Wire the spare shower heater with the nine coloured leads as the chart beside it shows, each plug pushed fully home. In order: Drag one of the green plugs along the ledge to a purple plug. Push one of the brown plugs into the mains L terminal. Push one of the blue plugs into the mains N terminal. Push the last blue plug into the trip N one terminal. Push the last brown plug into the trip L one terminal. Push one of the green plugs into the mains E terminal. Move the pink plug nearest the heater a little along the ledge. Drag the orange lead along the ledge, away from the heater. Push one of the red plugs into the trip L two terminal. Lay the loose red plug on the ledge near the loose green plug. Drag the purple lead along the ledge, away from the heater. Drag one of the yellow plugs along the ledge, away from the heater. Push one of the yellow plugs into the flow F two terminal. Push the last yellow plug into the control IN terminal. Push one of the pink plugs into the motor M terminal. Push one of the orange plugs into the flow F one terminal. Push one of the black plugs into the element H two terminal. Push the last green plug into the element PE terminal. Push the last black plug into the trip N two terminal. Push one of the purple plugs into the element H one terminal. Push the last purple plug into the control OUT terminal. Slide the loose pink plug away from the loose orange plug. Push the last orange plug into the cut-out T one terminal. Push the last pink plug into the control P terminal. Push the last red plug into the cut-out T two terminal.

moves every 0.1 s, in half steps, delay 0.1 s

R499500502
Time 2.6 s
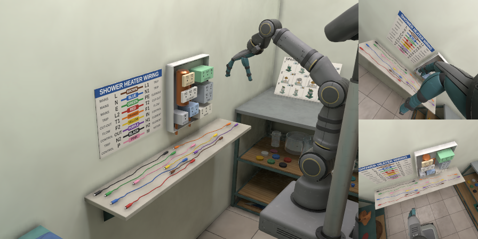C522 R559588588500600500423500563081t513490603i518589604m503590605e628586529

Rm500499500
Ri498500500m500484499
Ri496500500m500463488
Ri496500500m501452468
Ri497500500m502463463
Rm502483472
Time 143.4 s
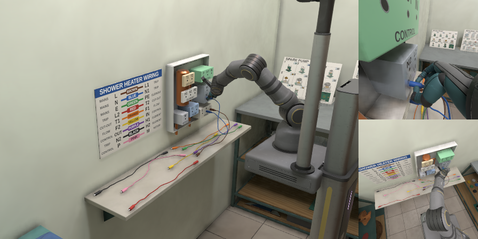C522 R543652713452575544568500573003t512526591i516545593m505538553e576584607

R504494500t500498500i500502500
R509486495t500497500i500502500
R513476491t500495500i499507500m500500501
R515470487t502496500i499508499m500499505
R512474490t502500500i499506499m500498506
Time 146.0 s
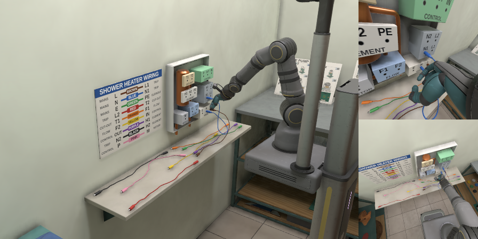C522 R541660683447584493499507600007t515525591i515554592m505536562e604568614

R474574467506448501500
R478572471503448504500
R483570476500448504500
R487566480496448507500
R491564482496448509500
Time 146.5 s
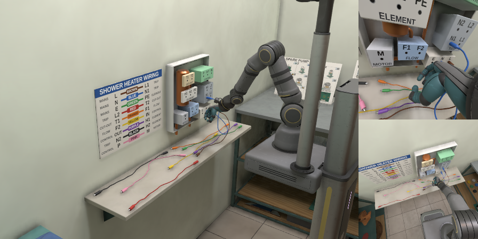C522 R536674677451584478464503593007t515525591i515554592m505536562e593574622

R494562481492448512500
R496562480492450512500
R499564479489450513500
R500564478491452513500
R499566479490456515500
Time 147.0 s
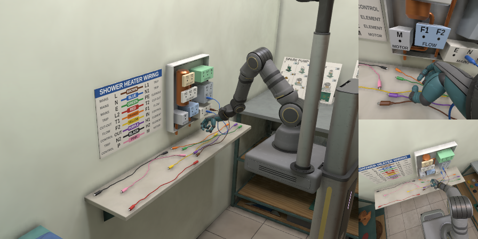C522 R535686672456580458434503575007t515525591i515554592m505536562e585585635

R498564477490460515500
R495562478492468512500
R495558479495478511500
R496542485
R497524492498494504500
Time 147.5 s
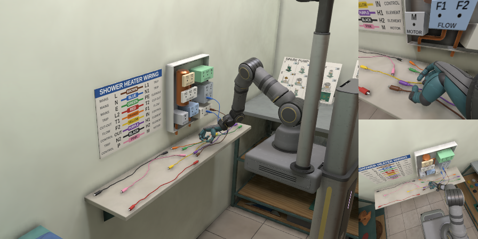C522 R535698667461574445418500558007t515525591i515554592m505536562e581598644

R499508497
hold
hold
hold
R493508492500496500500t500497500i500503500e489510495
R485518486500490500500
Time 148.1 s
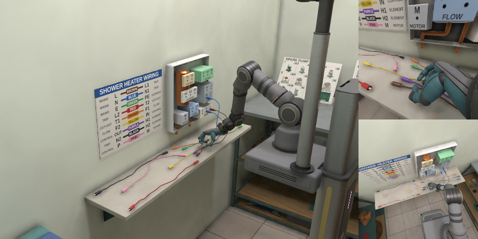C522 R534700667461573443417500556007t515525591i515554592m505536562e580599644

R478530478500486500500t500497500
R477536475500486500500
R479536474500490500500
R485532477
R486522478
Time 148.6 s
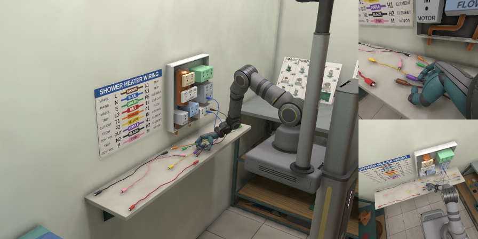C522 R531706662466573441413500550012t514522591i515557592m505536562e577605644

R486512475
R483506471i499500500
R484504470
R485502472i499501501
R487502476
